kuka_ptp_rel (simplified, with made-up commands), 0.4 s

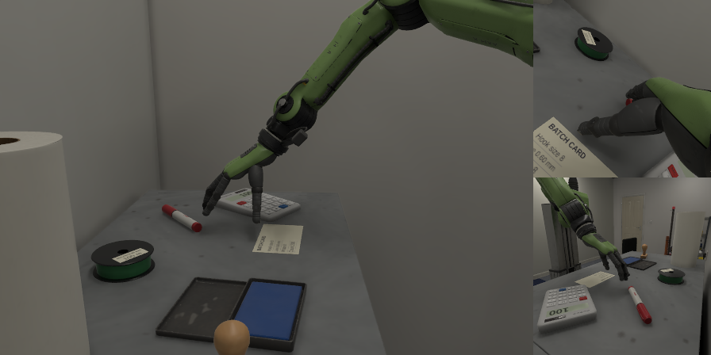R joints -53 129 86 4 129, 556 -459 1155, 0 0 -100, 100 0 0, 83, tips 63 24 120, 23 121 117, 4 122 123, -13 115 119. Torso joints 909. Camera 571 368 1446, -7 -96 -26, -100 8 0

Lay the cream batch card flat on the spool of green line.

GRIP(29.5)
SET_thumb({thumb_x -16.2, thumb_y 40.6, thumb_z -25.0})
SET_index({index_x 0.7, index_y 4.3, index_z -4.3})
SET_middle({middle_x 0.9, middle_y 12.4, middle_z -8.7})
SET_ring({ring_x -3.2, ring_y 14.8, ring_z -11.2})
